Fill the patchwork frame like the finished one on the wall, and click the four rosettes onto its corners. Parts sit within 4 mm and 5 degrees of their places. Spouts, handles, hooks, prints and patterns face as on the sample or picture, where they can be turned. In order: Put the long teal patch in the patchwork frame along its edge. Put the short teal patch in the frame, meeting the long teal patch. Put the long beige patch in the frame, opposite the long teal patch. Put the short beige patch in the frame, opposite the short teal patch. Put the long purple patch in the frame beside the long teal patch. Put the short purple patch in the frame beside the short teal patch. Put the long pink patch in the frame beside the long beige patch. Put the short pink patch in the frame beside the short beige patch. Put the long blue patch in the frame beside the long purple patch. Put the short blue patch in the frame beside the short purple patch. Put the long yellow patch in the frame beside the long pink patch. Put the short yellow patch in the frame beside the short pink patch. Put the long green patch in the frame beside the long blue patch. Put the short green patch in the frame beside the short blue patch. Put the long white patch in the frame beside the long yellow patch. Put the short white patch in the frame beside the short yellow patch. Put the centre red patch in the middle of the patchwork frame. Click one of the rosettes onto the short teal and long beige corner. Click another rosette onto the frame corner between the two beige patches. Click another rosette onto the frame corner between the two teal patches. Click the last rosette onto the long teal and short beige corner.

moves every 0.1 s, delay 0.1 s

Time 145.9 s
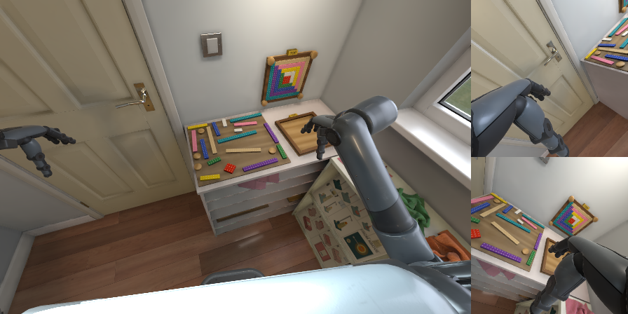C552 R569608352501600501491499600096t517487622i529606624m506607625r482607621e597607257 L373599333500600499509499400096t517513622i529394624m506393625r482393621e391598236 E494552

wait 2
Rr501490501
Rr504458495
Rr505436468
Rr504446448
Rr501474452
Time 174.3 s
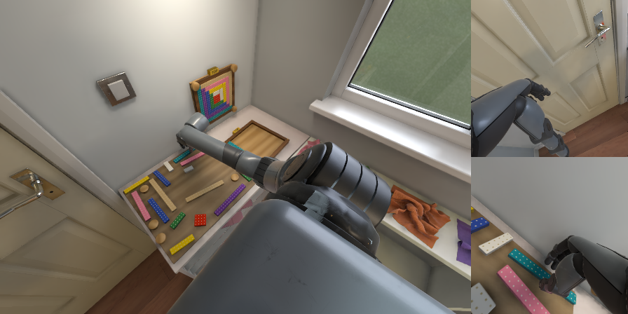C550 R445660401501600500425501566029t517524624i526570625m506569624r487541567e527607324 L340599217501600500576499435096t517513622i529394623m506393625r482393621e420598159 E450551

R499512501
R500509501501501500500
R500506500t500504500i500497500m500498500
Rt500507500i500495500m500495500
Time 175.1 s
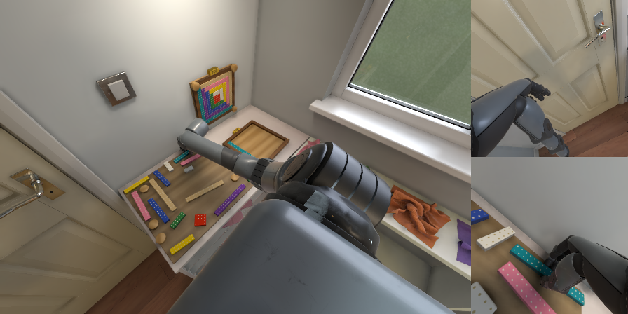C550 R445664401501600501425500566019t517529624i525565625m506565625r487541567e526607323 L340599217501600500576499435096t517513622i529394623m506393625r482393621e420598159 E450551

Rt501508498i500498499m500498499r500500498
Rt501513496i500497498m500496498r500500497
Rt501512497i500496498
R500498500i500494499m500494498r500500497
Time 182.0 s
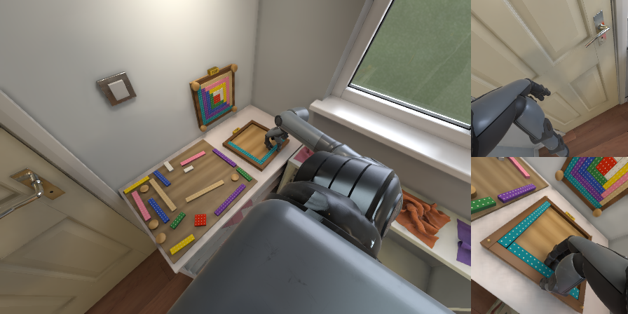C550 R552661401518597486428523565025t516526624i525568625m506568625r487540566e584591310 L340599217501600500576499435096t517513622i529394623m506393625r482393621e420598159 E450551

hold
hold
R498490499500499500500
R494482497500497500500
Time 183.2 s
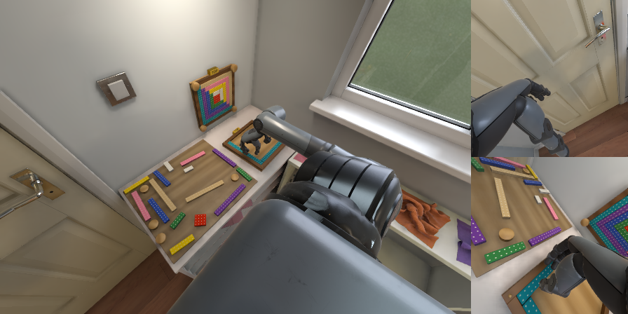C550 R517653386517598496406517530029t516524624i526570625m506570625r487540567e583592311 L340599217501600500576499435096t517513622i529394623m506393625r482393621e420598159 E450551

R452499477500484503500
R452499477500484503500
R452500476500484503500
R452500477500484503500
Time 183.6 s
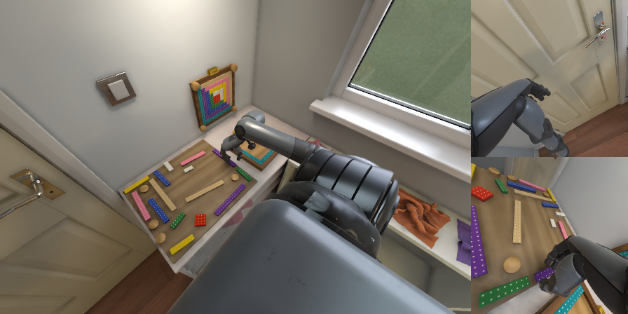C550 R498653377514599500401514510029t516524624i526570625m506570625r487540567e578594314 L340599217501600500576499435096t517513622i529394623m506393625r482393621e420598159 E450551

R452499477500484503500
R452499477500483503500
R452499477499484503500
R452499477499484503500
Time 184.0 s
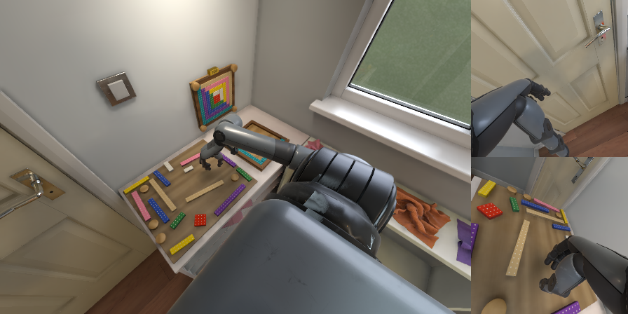C550 R477653368510599503402511485029t516524624i526570625m506570625r487540567e568598321 L340599217501600500576499435096t517513622i529394623m506393625r482393621e420598159 E450551

R452500477499484503500
R452500477499484503500
R452499477499484503500
R452499477499484502500
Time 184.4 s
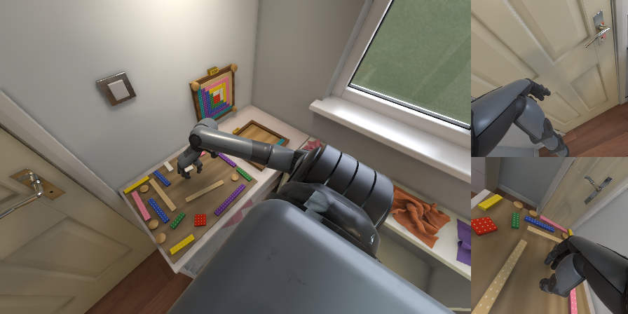C550 R455653358506600503408507462029t516524624i526570625m506570625r487540567e554601327 L340599217501600500576499435096t517513622i529394623m506393625r482393621e420598159 E450551

R452500477499484502500
R452501478499484503500
R455503479498485503500
R460504481499486502500
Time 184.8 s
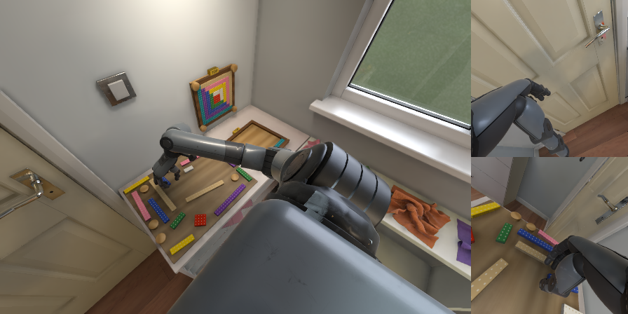C550 R434653349502600502420503440029t516524624i526570625m506570625r487540567e534602331 L340599217501600500576499435096t517513622i529394623m506393625r482393621e420598159 E450551

R472507486499490501500
R484509492499494501500
R493507497500497501500
R499503500
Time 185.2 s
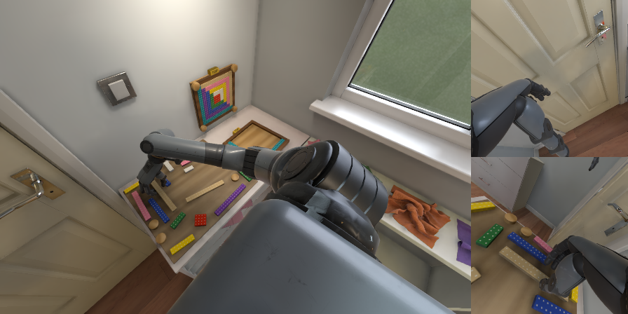C550 R423657344500600501429501430029t516524624i526570625m506570625r487540567e519600330 L340599217501600500576499435096t517513622i529394623m506393625r482393621e420598159 E450551

hold
R501501500
hold
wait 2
R500506500
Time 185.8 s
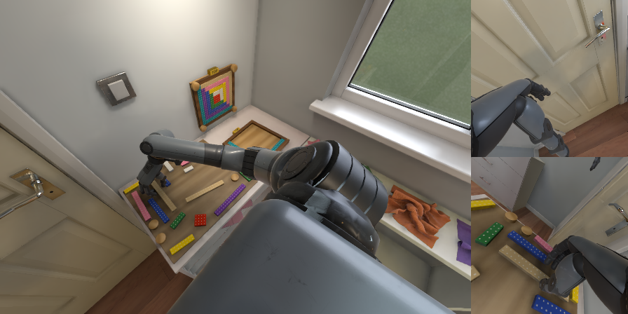C550 R423657344500600501429501430029t516524624i526570625m506570625r487540567e519601330 L340599217501600500576499435096t517513622i529394623m506393625r482393621e420598159 E450551

R500511501
R499513501
R499512501
R500509500
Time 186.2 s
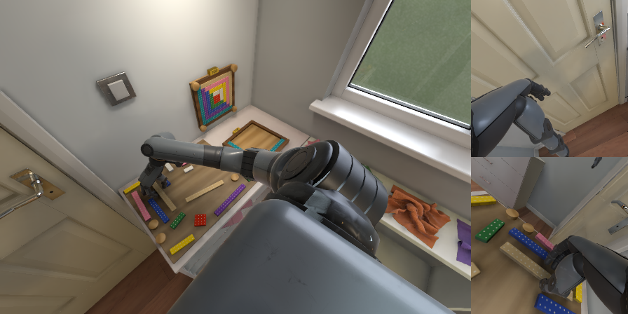C550 R422662344500600501429501430029t516524624i526570625m506570625r487540567e517601329 L340599217501600500576499435096t517513622i529394623m506393625r482393621e420598159 E450551

R500506500t501504500i500496500m500497500
R500504500t501507500i499494500m500495500
Ri499494500m500495500
Rt500506500i499493500m500495500
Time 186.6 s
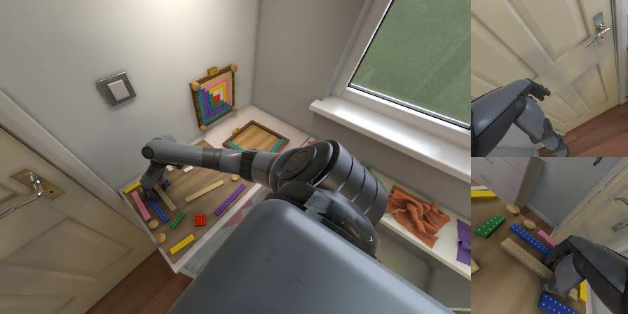C550 R422664344500600501429501430021t517528624i525566625m506566625r487540567e517602329 L340599217501600500576499435096t517513622i529394623m506393625r482393621e420598159 E450551

Rt500500499i500498500m500495500
Rt500500499i500499499m500497500
Rt500507498i500496498m500499499
Rt501512497i500494498m500498498r500500498
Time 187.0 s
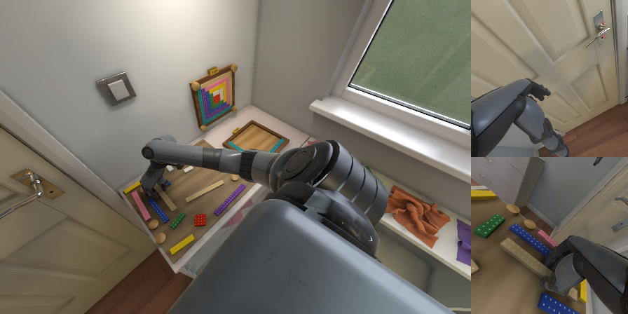C550 R422664344500600501429501430019t517527624i525564625m506563625r487540567e517602329 L340599217501600500576499435096t517513622i529394623m506393625r482393621e420598159 E450551

Rt501515497i499493499m500497498r500500497
R500498500m500495498
R500489500500501501500t502512497i499493498r500500497
R502480501500502501500r500500497
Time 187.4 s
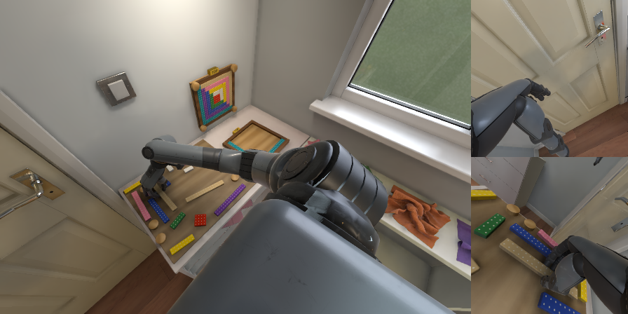C550 R422664344500600501429501430017t516530624i525564625m506564625r487540564e518601329 L340599217501600500576499435096t517513622i529394623m506393625r482393621e420598159 E450551

R508476505500508500500
R516477511500516499500r500500497
R522484515499520500500
R526490518499520500500
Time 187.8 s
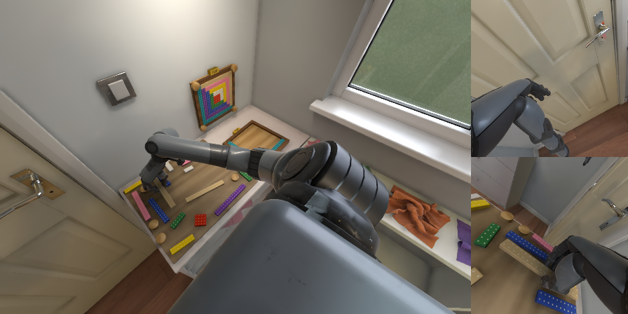C550 R427654347500600502418501443017t517530624i525564625m506564625r487540560e529602330 L340599217501600500576499435096t517513622i529394623m506393625r482393621e420598159 E450551

R527494519500519500500r500501498
R527496520500519500500
R527498520500520500500
R527499520500520500500r500501498
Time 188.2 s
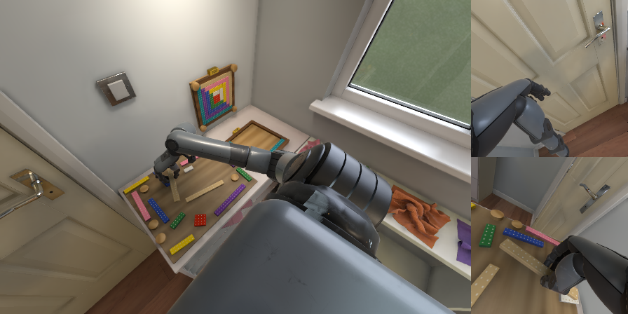C550 R439651355500600501405500469017t517530624i525564625m506564625r487541558e543604327 L340599217501600500576499435096t517513622i529394623m506393625r482393621e420598159 E450551

R528500520500520500500e525505487
R528501520500519500500
R527501520500519500500
R527500520500520500500
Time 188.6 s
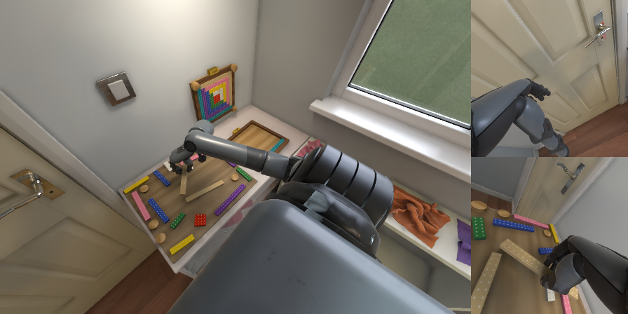C550 R451651364500600501400500499017t517530624i525564625m506564625r487542556e553605321 L340599217501600500576499435096t517513622i529394623m506393625r482393621e420598159 E450551

R528500520500520499500
R527500520500519499500
R527501520500520500500
R527501520500520500500
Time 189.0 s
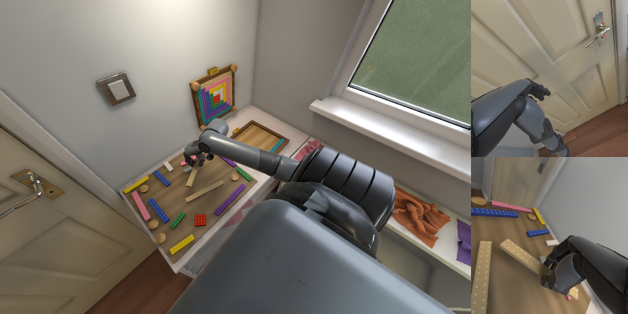C550 R464651373500600501404500528017t517530624i525564625m506564625r487542556e560606316 L340599217501600500576499435096t517513622i529394623m506393625r482393621e420598159 E450551

R528500520500519500500
R527500520500519500500
R527500520500520499500
R527500520500520499500
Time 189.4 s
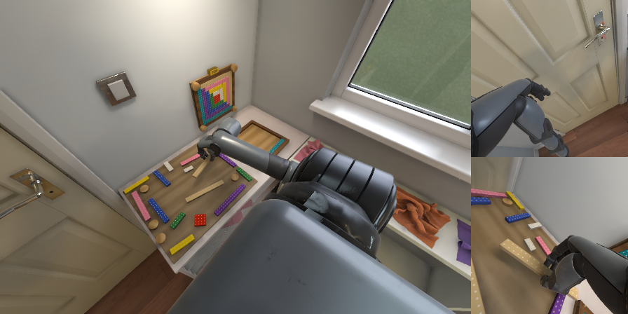C550 R475651380500600500415500552017t517530624i525564625m506564625r487542556e564607311 L340599217501600500576499435096t517513622i529394623m506393625r482393621e420598159 E450551

R528500520501520500500
R528501520501519500500
R527500520500519499500
R527500520500520499500
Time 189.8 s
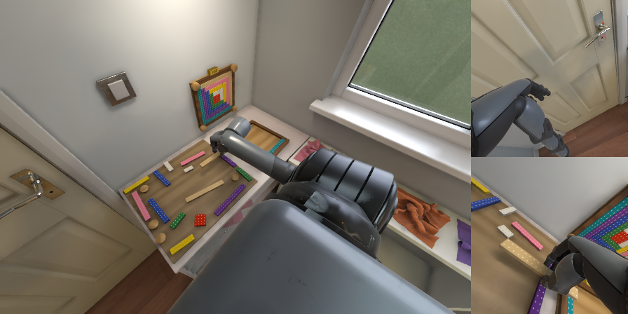C550 R488651390500600500437500577017t517530624i525564625m506564625r487542556e565609306 L340599217501600500576499435096t517513622i529394623m506393625r482393621e420598159 E450551

R527500520500520500500
R528500520500520500500
R527500520500519499500
R527500520501519499500
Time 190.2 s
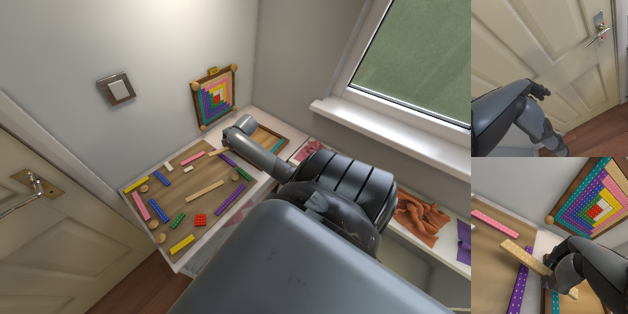C550 R501651398500600500463500593017t517530624i525564625m506564625r487542556e563611304 L340599217501600500576499435096t517513622i529394623m506393625r482393621e420598159 E450551

R527500520501520500500
R528500521500520500500
R527500521500519499500
R527500520500519499500
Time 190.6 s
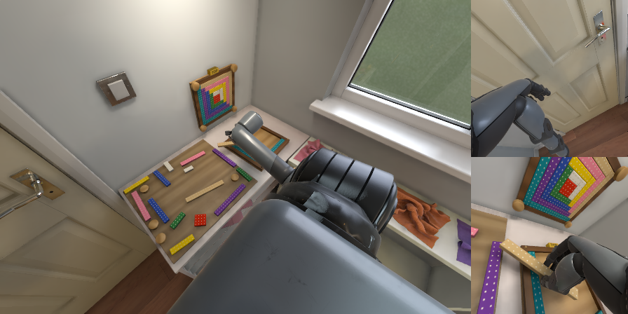C550 R513651407500600500492500600017t517530624i525564625m506564625r487542556e559612305 L340599217501600500576499435096t517513622i529394623m506393625r482393621e420598159 E450551

R527500520500520500500
R528500520500520499500
R528500520501520499500
R528500520501520499500
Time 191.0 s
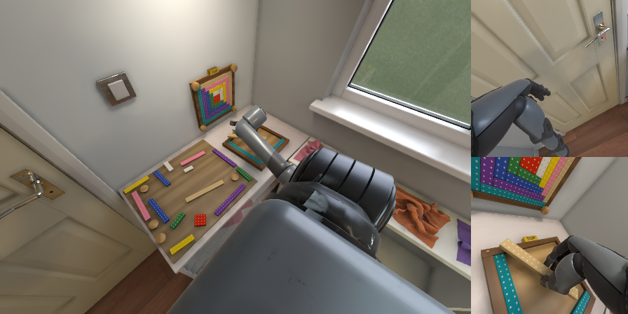C550 R526651415500600499522501598017t517530624i525564625m506564625r487542556e554612309 L340599217501600500576499435096t517513622i529394623m506393625r482393621e420598159 E450551

R527502520500519500500
R527502521500519500500
R527504520501520499500
R526507519501519499500
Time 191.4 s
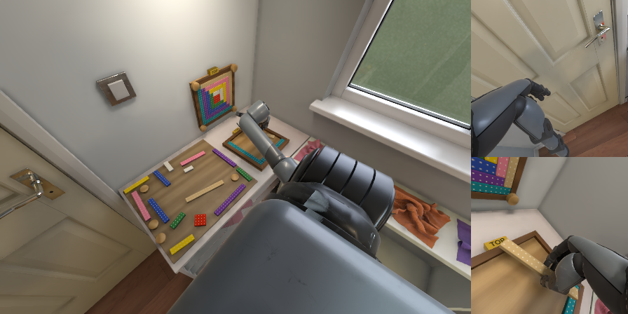C550 R536652423499600499546501589017t517530624i525564625m506564625r487542556e551610315 L340599217501600500576499435096t517513622i529394623m506393625r482393621e420598159 E450551

R518512513500514499500
R510514507500508499500
R504511502501504500500
R501505500
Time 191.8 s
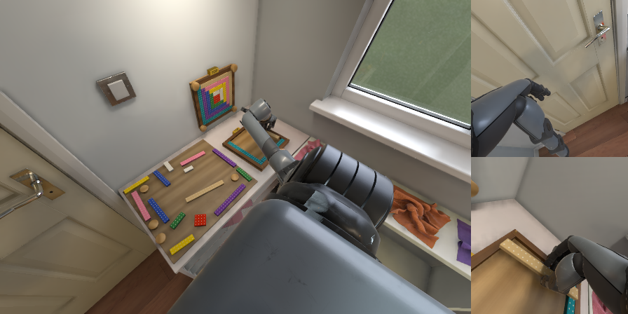C550 R544657428500600499564500577017t517530624i525564625m506564625r487542556e546608321 L340599217501600500576499435096t517513622i529394623m506393625r482393621e420598159 E450551

hold
R499501500
hold
R500500500
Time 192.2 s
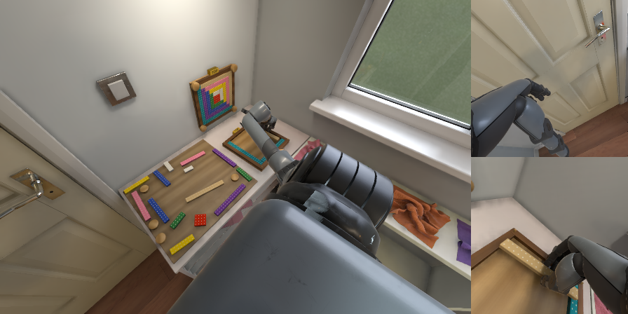C550 R545659429500600500565500576017t517530624i525563625m506564625r487542556e546608321 L340599217501600500576499435096t517513622i529394623m506393625r482393621e420598159 E450551

hold
hold
R500501499500501500500
R499502499501502501500
R499503499
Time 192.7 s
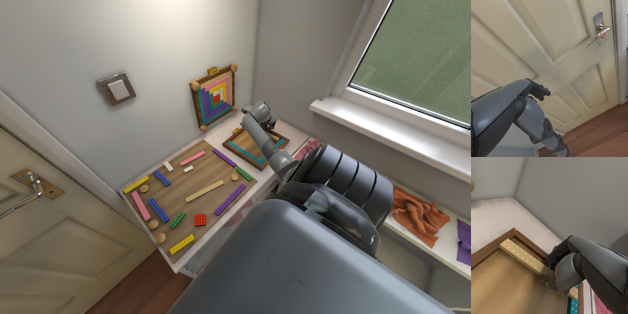C550 R545659428500600501566500575017t517530624i525563625m506564625r487542556e546608320 L340599217501600500576499435096t517513622i529394623m506393625r482393621e420598159 E450551

R500503500
R500504500
R500505500
R500506500t503512497r500501500
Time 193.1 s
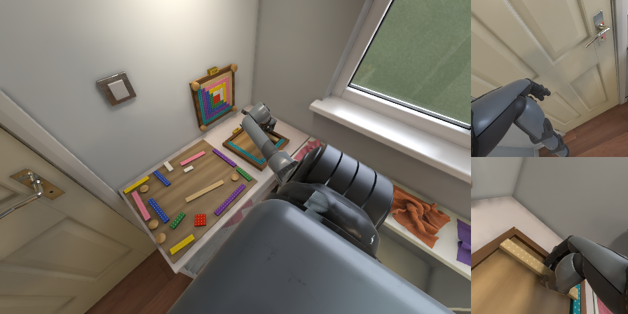C550 R544660428499600501566500575017t517530624i525564625m506564625r487542556e545608320 L340599217501600500576499435096t517513622i529394623m506393625r482393621e420598159 E450551

R500506500
R500505500
R499504500t502509498i499494499m500496499
Rt500503500i500498500m500499500
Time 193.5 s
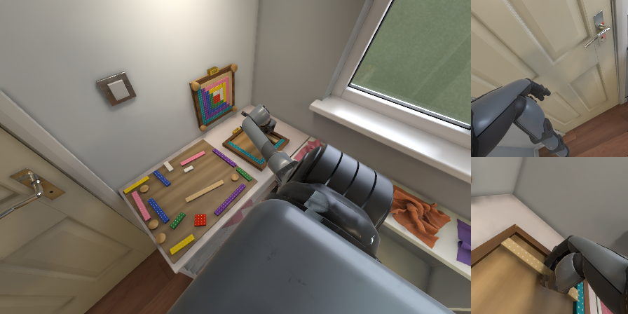C550 R544663429499600501566500575017t518530624i525564625m506563624r486543556e545608320 L340599217501600500576499435096t517513622i529394623m506393625r482393621e420598159 E450551

Rt500499500i500501500m500501500
Rt500499500m500502500
Rt500499500i500502500m500502500
Rt500498500i500502500m500503500
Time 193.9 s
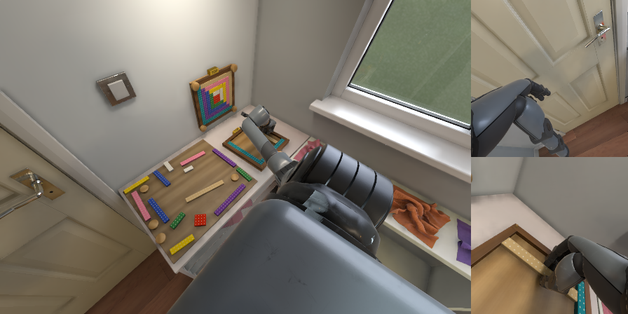C550 R544663429499600501566500575020t517528624i525565625m506565625r486543556e545608320 L340599217501600500576499435096t517513622i529394623m506393625r482393621e420598159 E450551

Rt500497500i500504500m500503500
Rr500499502
Rr500499505
Ri500500499r500499505
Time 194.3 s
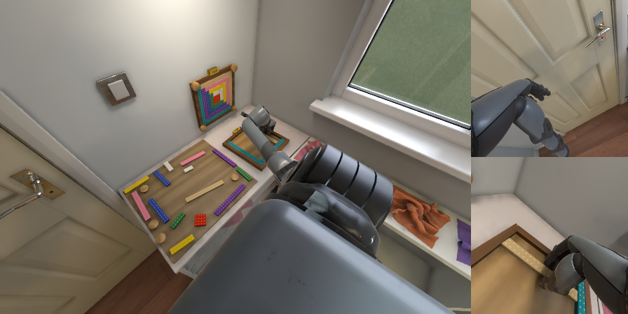C550 R544663429499600501566500575026t517525624i525569625m506568625r486542557e545608320 L340599217501600500576499435096t517513622i529394623m506393625r482393621e420598159 E450551

R500500500501500499500r500499505
R498498501505500494500r500499505
R495496502510501489500t499500499r500499504
R492496502513501487500r500499503
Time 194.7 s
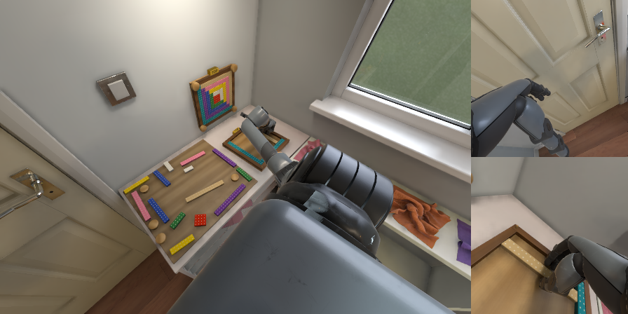C550 R544663429505600506566492575026t517525624i525568624m506568625r487541564e544609319 L339599217501600500576499435096t517513622i529394623m506393625r482393621e420598159 E450551

R492497502513500488500
R497498503508500493500r500500501
R502500504r500500501
R504500506
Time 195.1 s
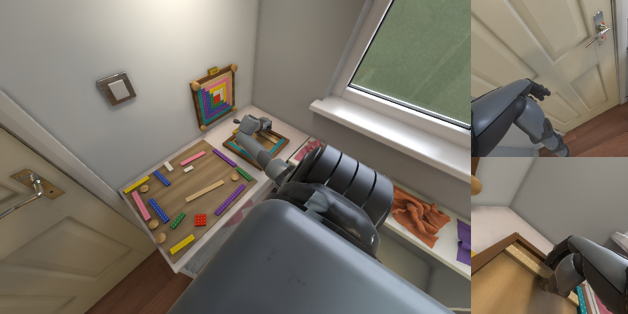C550 R542661431519596520564473572026t517525623i525568624m506568625r487540566e544610318 L340599217501600500576499435096t517513622i529394623m506393625r482393621e420598159 E450551

R506500507
R507499508
R507500508
R507500507
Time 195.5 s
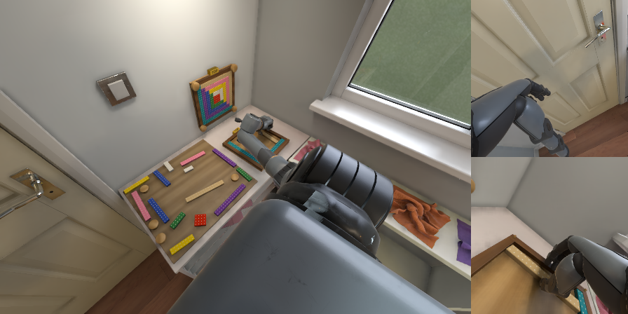C550 R545661434519596520564473572027t516525623i525568624m506568625r487540567e544608321 L340599217501600500576499435096t517513622i529394623m506393625r482393621e420598159 E450551

R507500507
R506499506
R504500504
R501500502
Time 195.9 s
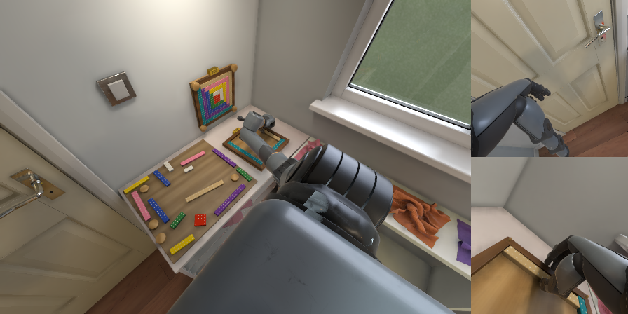C550 R547661436519596520564473572027t516525623i525568624m506568625r487540567e543607323 L340599217501600500576499435096t517513622i529394623m506393625r482393621e420598159 E450551

hold
R498500498
R497500496t501501501
hold
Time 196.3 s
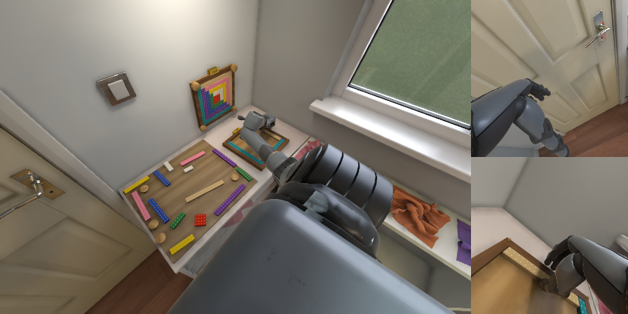C550 R547661437519596520564473572027t516525623i525568624m506568625r487540567e543607323 L340599217501600500576499435096t517513622i529394623m506393625r482393621e420598159 E450551

R499500499
hold
hold
R499491499500498500500t500500499
R496482495500496500500
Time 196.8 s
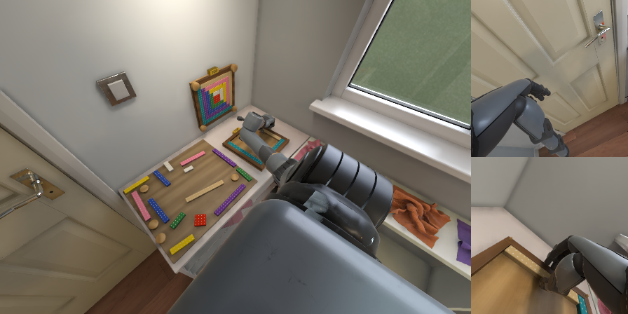C550 R546661436519596520564473572026t517526624i525568624m506568625r487540567e544608321 L340599217501600500576499435096t517513622i529394623m506393625r482393621e420598159 E450551

R487480482499492501500
R477484470497488502500t500498500i500501500m500501500e521512473
R471490462497485502500e521512469
R468495458497484502500e518511467
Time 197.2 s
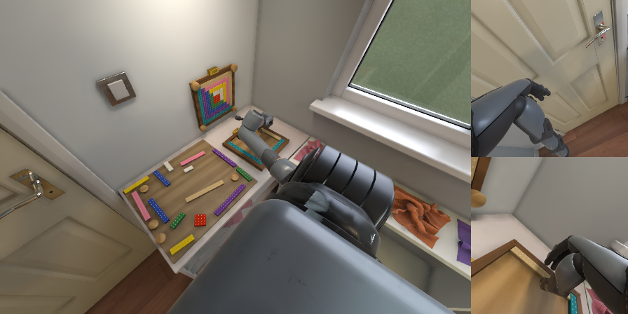C550 R541654429515597520556475579026t517526623i525569624m506568625r487540567e550611314 L340599217501600500576499435096t517513622i529394623m506393625r482393621e420598159 E450551

R467498457496484502500m500501500e515509468
R466500457496483501500e514506471
R466500457496483501500e513504473
R466501457496483502500e512502476
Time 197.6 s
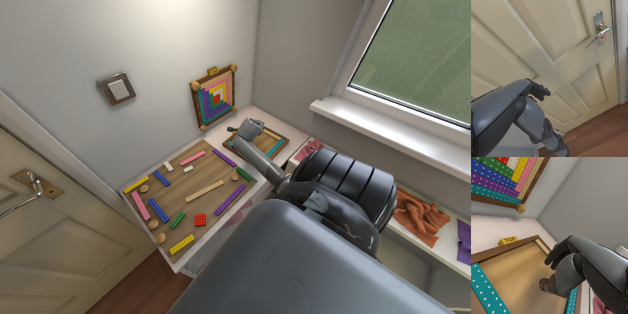C550 R524652409508598519532480592029t517524624i526569624m506570625r487540567e558615297 L340599217501600500576499435096t517513622i529394623m506393625r482393621e420598159 E450551

R466501458495483501500e511501479
R466501458496483501500e510500481
R466500458496484501500e509499483
R466500457496484500500e508499486
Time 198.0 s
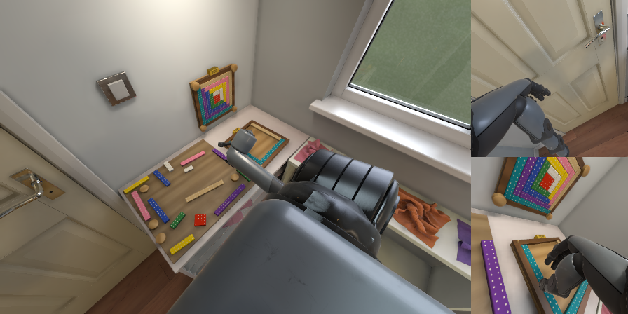C550 R511652393503599515511485598029t517524624i526569624m506570625r487540567e561615290 L340599217501600500576499435096t517513622i529394623m506393625r482393621e420598159 E450551

R466500457496483500500e507498489
R466501458495483500500e506498491
R466501458495483500500e504499494
R466500458496483500500e502500496
